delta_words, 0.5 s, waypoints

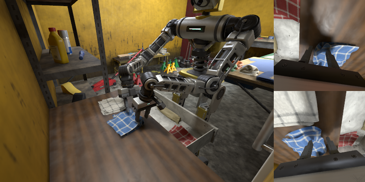R -34 414 587, 14 94 -32, 85 5 53, 45. L 16 414 511, -15 98 11, -84 -6 -55, 45. Base. Camera 1269, -1 46 89, 100 2 0

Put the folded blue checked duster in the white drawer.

R left 1 down 15 near 3 tipaway 1 ccw 1 tipright 2 L left 2 down 16 near 3 tipaway 1 tipright 2 B500500500
